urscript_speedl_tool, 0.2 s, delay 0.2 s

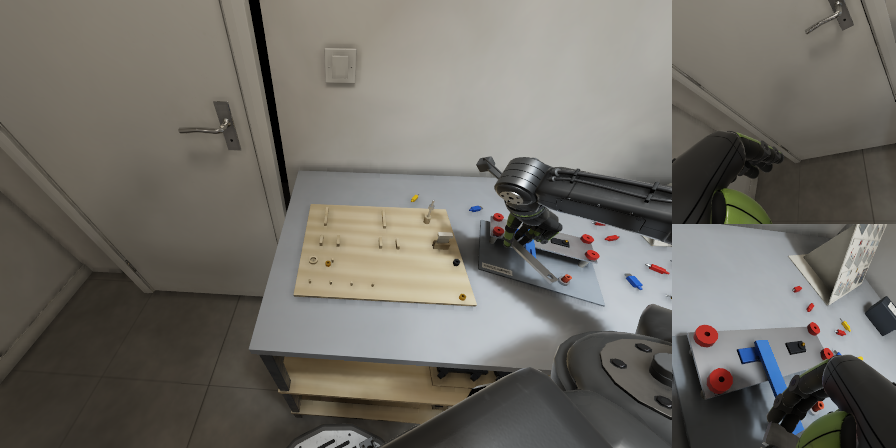R 415 477 412, 1 100 -5, 96 1 29, 15, tips 14 31 125, 24 60 125, 7 61 126, -10 43 56, -22 41 51. L -391 199 141, 0 100 0, 39 0 -92, 96, tips 15 12 123, 21 -106 124, 4 -106 125, -13 -107 122, -28 -104 102. Base. Head -23 46. Camera 575, 0 72 70, 100 0 0

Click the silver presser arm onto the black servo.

speedl(in_tool([0.009, 0.180, 0.000, 0.07, -0.04, 0.69]), a=5) # right
rq_move(254) # right
set_thumb([0.000, 0.000, 0.000]) # right
set_index([0.000, 0.000, 0.000]) # right
set_middle([0.000, 0.000, 0.000]) # right
set_ring([0.000, 0.000, 0.000]) # right
set_little([0.000, 0.000, 0.000]) # right
speedl(in_tool([0.000, 0.000, 0.000, 0.00, 0.00, 0.00]), a=5) # left
rq_move(0) # left
set_thumb([0.000, 0.000, 0.000]) # left
set_index([0.000, 0.000, 0.000]) # left
set_middle([0.000, 0.000, 0.000]) # left
set_ring([0.000, 0.000, 0.000]) # left
set_little([0.000, 0.000, 0.000]) # left
set_base([0.000, 0.000, 0.00])
set_head([0.00, 0.00])
